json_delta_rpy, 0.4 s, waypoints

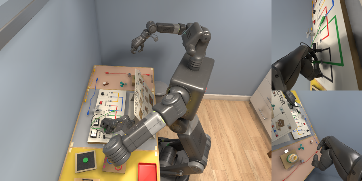R 447 -290 309, 13 -11 -99, 58 82 -1, 9, tips 18 29 107, 18 64 108, 7 43 74, -10 41 66, -21 39 60. L 399 273 42, 33 45 -83, -85 52 -6, 1, tips 17 -35 106, 19 -57 109, 6 -45 63, -10 -43 56, -22 -42 51. Base. Camera -62 822 1118, 29 -65 -70, -90 -44 4

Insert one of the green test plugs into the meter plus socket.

{"right": {"position": {"x": -1.0, "y": -0.2, "z": 0.3}, "thumb": {"thumb_x": 0.0, "thumb_y": 0.1, "thumb_z": 0.0}, "index": {"index_x": -0.2, "index_y": -0.3, "index_z": -0.1}, "middle": {"middle_x": 0.0, "middle_y": 0.1, "middle_z": -0.1}, "ring": {"ring_x": 0.0, "ring_y": 0.0, "ring_z": 0.1}, "little": {"little_x": 0.3, "little_y": 0.0, "little_z": 0.1}}, "left": {"position": {"x": -0.8, "y": 0.1, "z": -9.9}, "rotation": {"roll": -0.5, "pitch": -1.5, "yaw": 0.0}, "grip": 0.00, "thumb": {"thumb_x": 3.9, "thumb_y": -22.5, "thumb_z": -14.5}, "index": {"index_x": 5.0, "index_y": 24.0, "index_z": -18.0}, "middle": {"middle_x": 0.0, "middle_y": 0.0, "middle_z": 1.0}, "ring": {"ring_x": 0.1, "ring_y": 0.1, "ring_z": -0.3}, "little": {"little_x": 1.0, "little_y": 1.0, "little_z": 1.0}}, "base": {"forward": 0.0, "left": -0.1, "turn_left": 0.0}}
